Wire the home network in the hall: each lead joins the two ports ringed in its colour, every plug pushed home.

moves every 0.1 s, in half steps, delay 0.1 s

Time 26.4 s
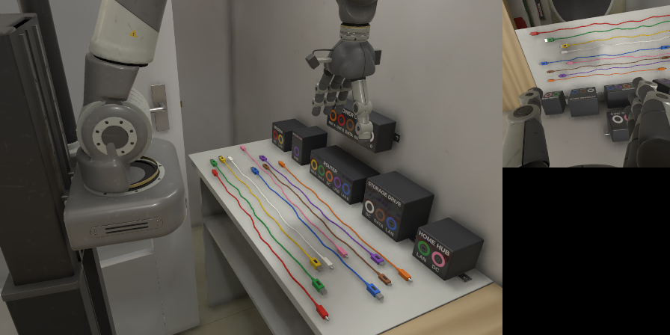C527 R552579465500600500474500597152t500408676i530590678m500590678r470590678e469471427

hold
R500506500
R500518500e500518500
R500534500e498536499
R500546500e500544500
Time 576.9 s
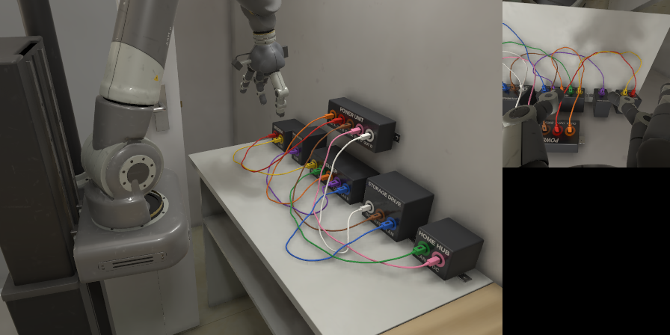C527 R515590525511599506457499590080t500447676i530625657m500550678r470624658e461489439

R526464404496502505500
R523466414496500505500
R520472428
R517480448
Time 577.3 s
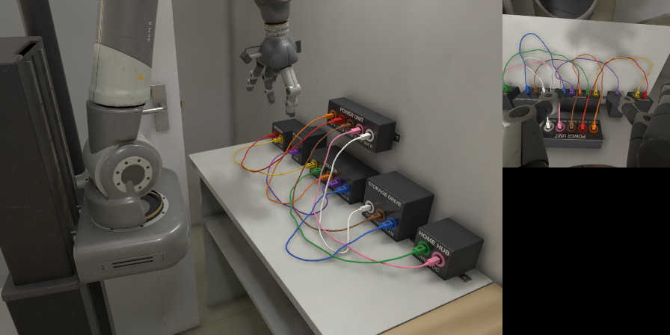C527 R520583507508600505457499590080t500447676i530625657m500550678r470624658e454486430

R511486466
R506492481497500501500
R505496489
hold
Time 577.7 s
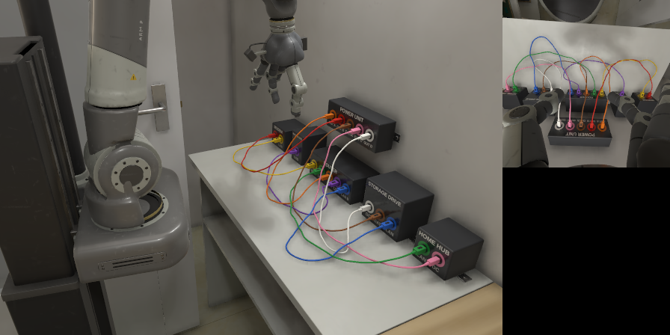C527 R521581501508600504457500590080t500447676i530625657m500550678r470624658e452485428

hold
hold
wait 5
R514506504t500508493m500492493r500501499
R526512510t500512488m500488488
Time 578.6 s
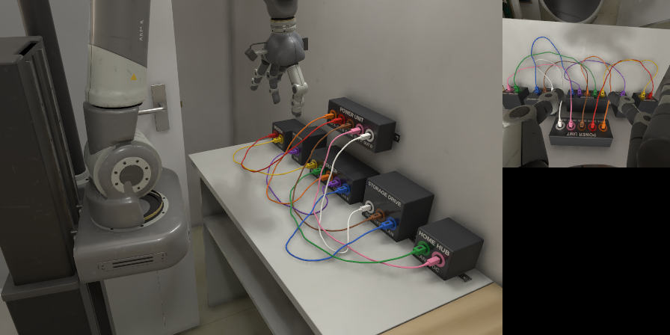C527 R522581501508600504457500590079t500448676i530625657m500550678r470624658e453486429

R534514513503500499500t500512486m500487484
R533514515t500512487m500488488
R533514515503498497500t500509491m500489493
R535516516t500506495m500490498
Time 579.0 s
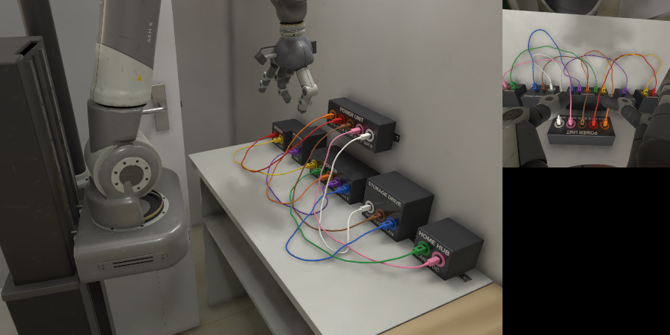C527 R529584504508600505457499590045t500464661i530625657m500532661r470623659e459487432

R534514513503498497500t500503499m500488500
R534514513t500502501m500495500
R532514512503498497500t500505502m500495500
R533514515503498497500t500507501m500497500
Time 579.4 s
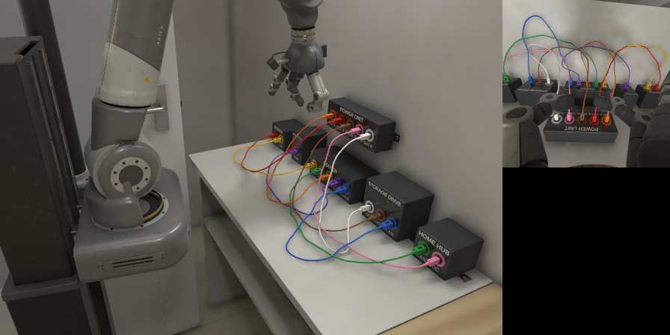C527 R537587507510599507455498590030t500469657i530625657m500522660r470623659e465489435

R533514515503498497500
R534514513503498497500t500504500
R534514513503498497500t500504500
R532514512503498497500t500504500
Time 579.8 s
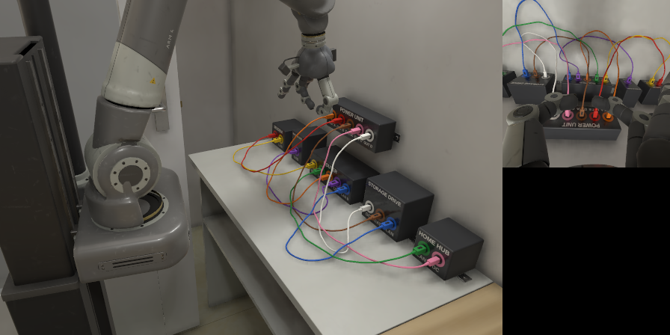C527 R544590511511599509454497589021t500475658i530625657m500519660r470623659e471492438

R534514513t500501499i500499501m500497499
R534514513503500497500t500504497i500494505m500492496r500498501
R527512512t500501500i500501500m500501500r500503498
R520508509501498498500m500503501r500504496
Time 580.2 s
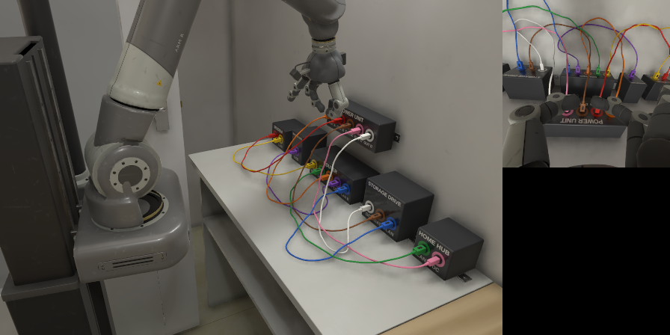C527 R552594514512599511453496588013t500478657i530622659m500515658r470620661e477494440

R513504506t500500501i500503497r500505496
R507504503r500504496
Rr500503497
Rr500501499
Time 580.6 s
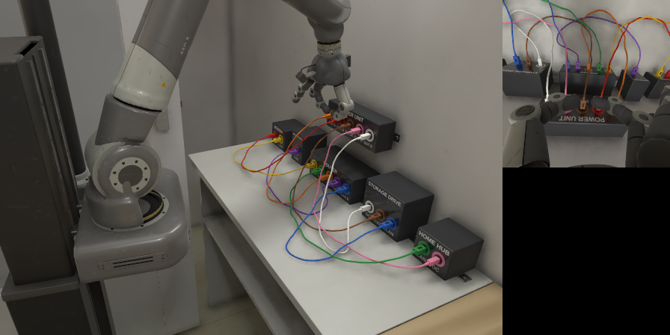C527 R554595515513598512453496588017t500478658i530624657m500519660r470624658e478495441

hold
hold
R509510504500502500500
R520520509499502502500
R524526511498502504500
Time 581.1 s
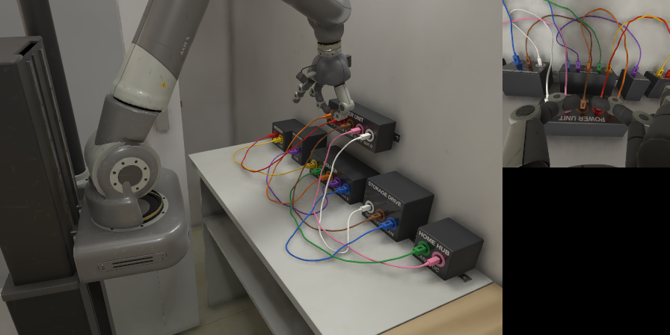C527 R555596516513598511453496588017t500479658i530624657m500519660r470625657e481497443

R521526512498502504500
R516526509
R513528506
R509526504
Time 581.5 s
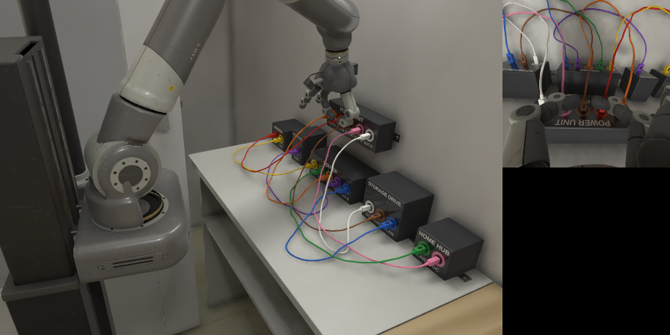C527 R560602518511599510454496589017t500479658i530624657m500519660r470625657e486501446

R504520502500500500500
R500510500
R500504500
R500502500
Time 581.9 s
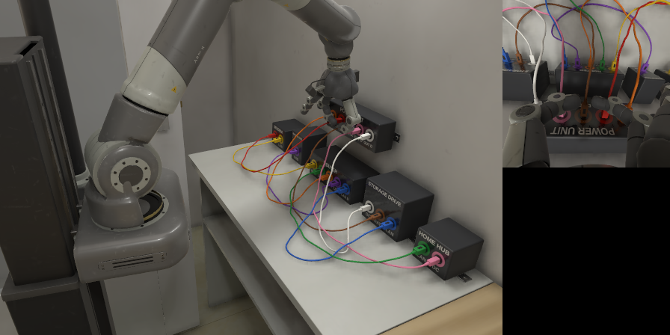C527 R561605518511599510454496589017t500479658i530624657m500519660r470625657e487502447

hold
Rt500504500m500496500
Rt500505500m500495500
Rt500505500m500495500
Rt500504500m500495500
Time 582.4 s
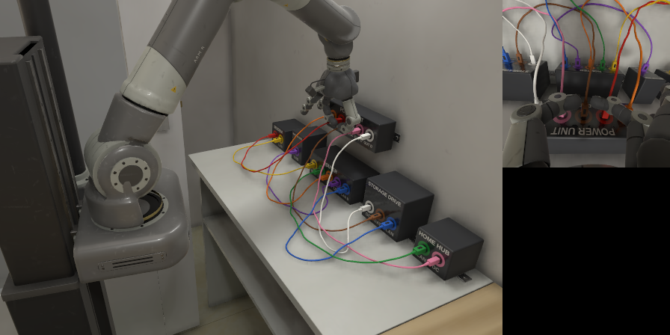C527 R561605518511599510454496589010t500482658i530624657m500515660r470625657e487502447

Rt500504500m500495500
Rt500504500m500495500
Rt500504500m500495500
Rt500504500
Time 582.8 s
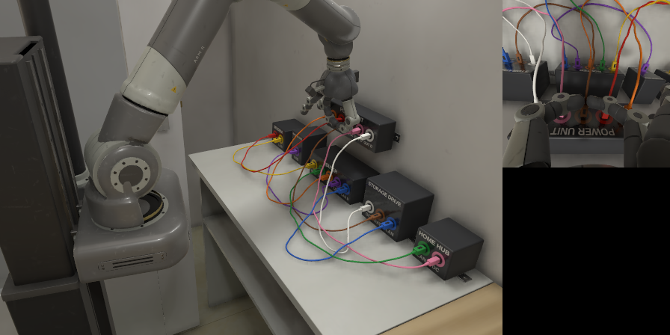C527 R561606518511599510454496589000t500486658i530624657m500509660r470625657e487502447

Rt500499500m500499500
Rt500506495i500498502m500488492r500497503
Rt500513490i500495504m500478484r500493506
Rt500519486i500493506m500471476r500493506
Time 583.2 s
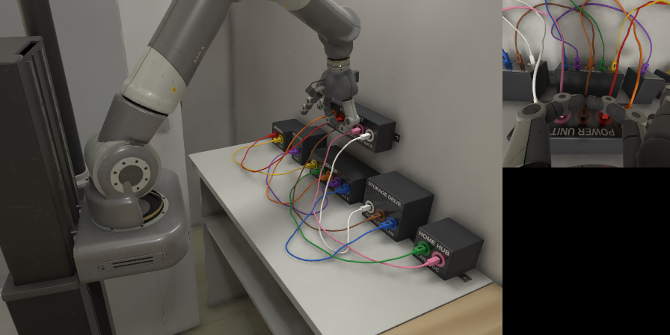C527 R561606519511599510454496589000t500486658i530624658m500509660r470623658e487502447

Ri500492506m500471477r500492506
Rt500520486i500506495m500470476r500507493
Rr500509492
hold
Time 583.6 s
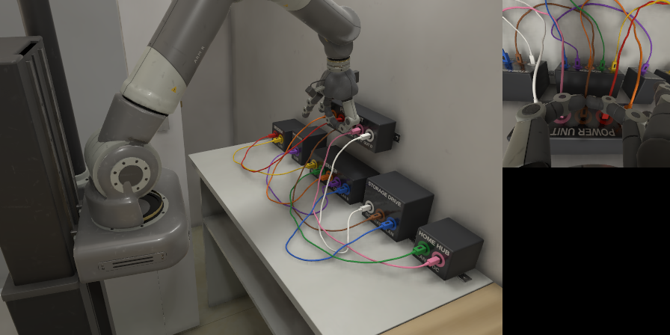C527 R561606518511599510454496589000t500487658i530621660m500509660r470620661e487502447

hold
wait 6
R504500502
R507498503
R511496505
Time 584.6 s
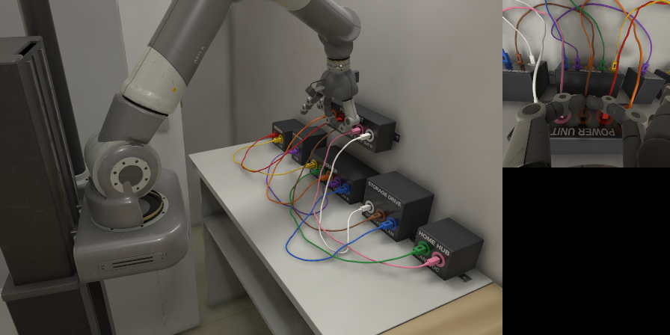C527 R561606518511599510455496589000t500487658i530626656m500509661r470626656e488502447

R515496507
R518496508
R522496510
R519498511
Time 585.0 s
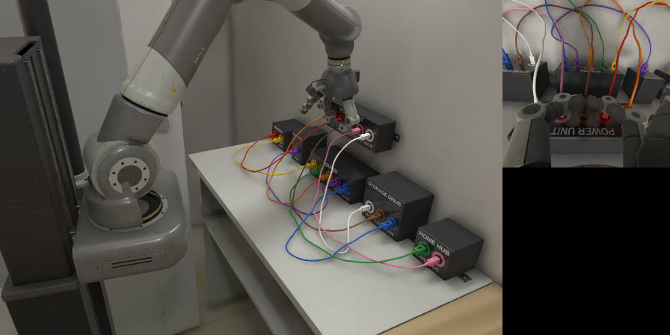C527 R562605519511599510455496589000t500489656i530626656m500505658r470626656e489503447

R516500509
R517502510
hold
R504504502500500500500
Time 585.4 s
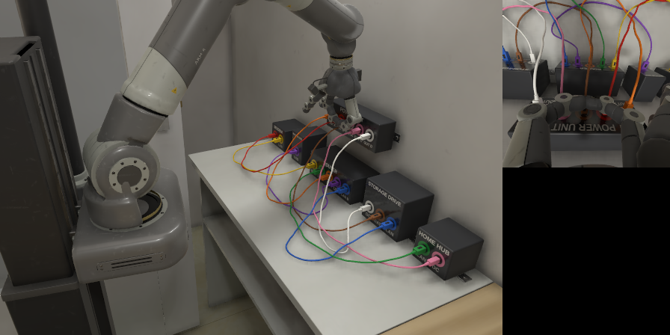C527 R562605519510599510455496589000t500489656i530626656m500505657r470626656e489503448

hold
hold
hold
hold
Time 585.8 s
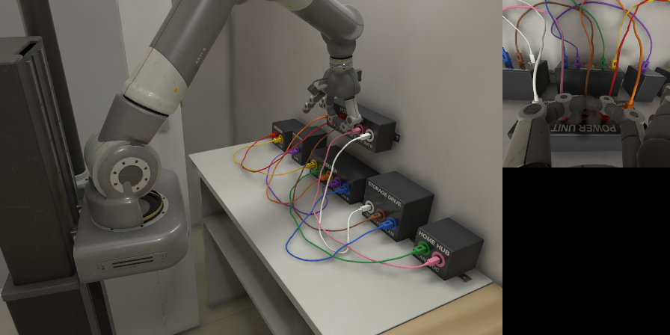C527 R562605519510599510455496589000t500489656i530626656m500505657r470626656e489503447

R502500501498498499500t500493502i500499501m500501499r500499501
R497500501498496499500t500488502m500515503
R496502498496496500500t500488502m500516503
R495502498492498503500t500492501m500512502
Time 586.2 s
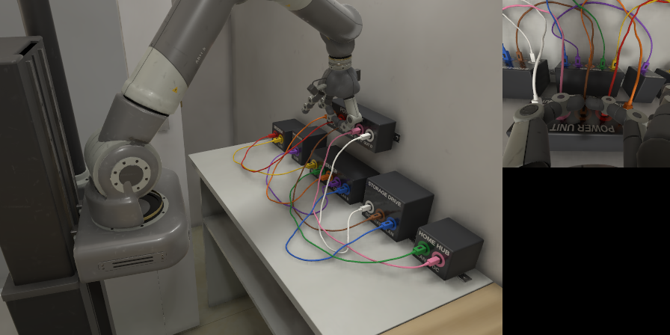C527 R562605519510599508454498589012t500481658i530625656m500516660r470625656e488503448

R496500500492498503500t500497500
R497498501492498503500m500501500
R498500499495498502500
Rt500501500
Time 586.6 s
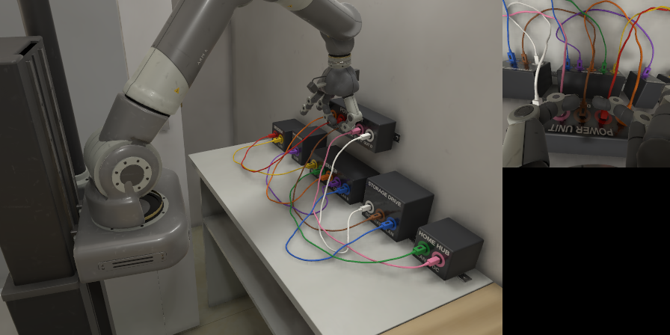C527 R561605519508600503452501588019t500477657i530625656m500520660r470625657e489504450

R500500500m500499500
hold
hold
R495480498t500495500m500505500
R486456492t500486502m500513500
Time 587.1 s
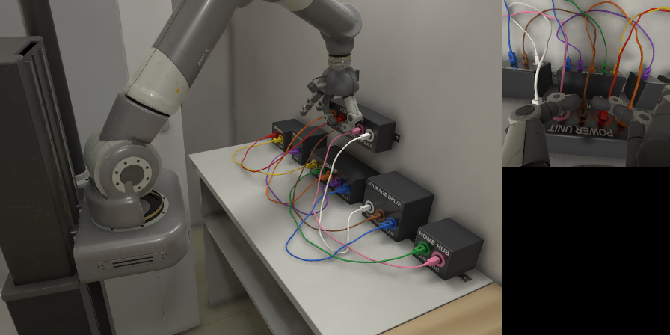C527 R560604519508600503452501588019t500478657i530625656m500520660r470625657e489504450

R466440483m500513500
R445438475500502500500
R425444466t500496500
R412454461499504502500
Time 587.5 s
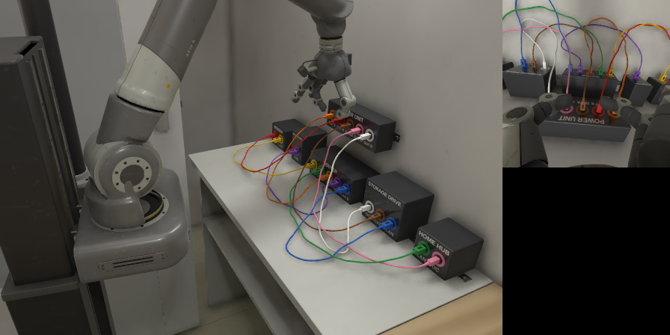C527 R549591514509600503453501588044t500465659i530625656m500533660r470625657e477495443

R409464459499506502500t500499499
R413468461
R422472465501504503500
R434478470
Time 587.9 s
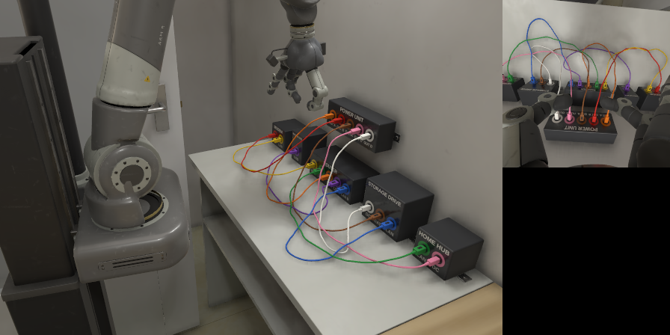C527 R530583505509600504456500590045t500465658i530625656m500533660r470625657e459487432

R453486477
R469490486
R484494493
R493498497
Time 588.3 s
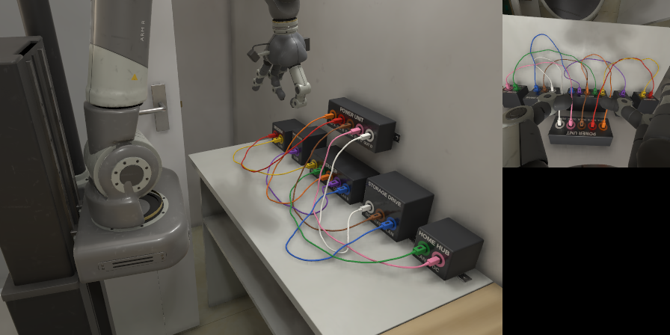C527 R522581501508600504456500590045t500465658i530625656m500533660r470625657e452486428

R496500498
hold
hold
hold
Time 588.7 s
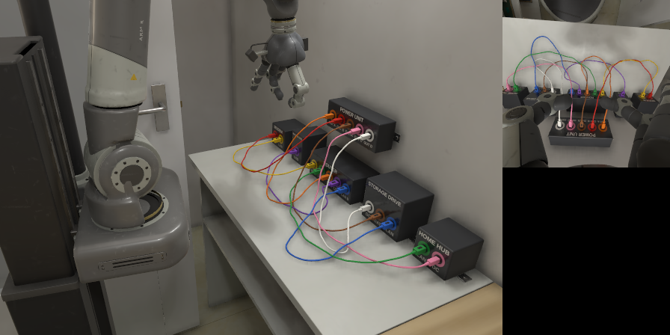C527 R522581501508600504456500590045t500465658i530625656m500533660r470625657e452486428

hold
hold
hold
hold
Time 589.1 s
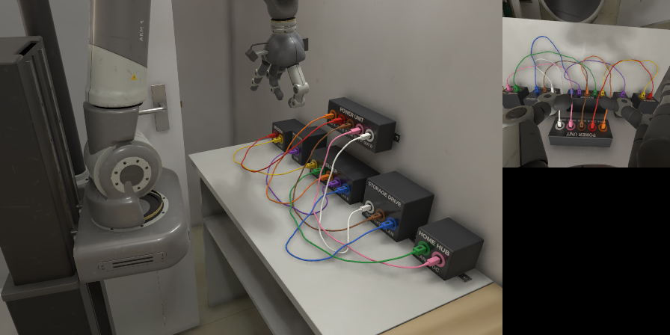C527 R522581501508600504456500590045t500465658i530625656m500533660r470625657e452486428

hold
hold
hold
hold
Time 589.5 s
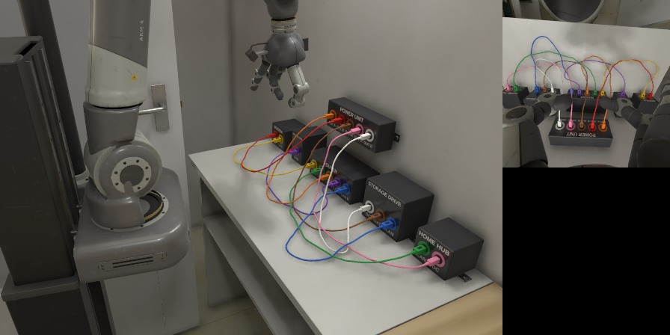C527 R522581501508600504456500590045t500465658i530625656m500533660r470625657e452486428

done
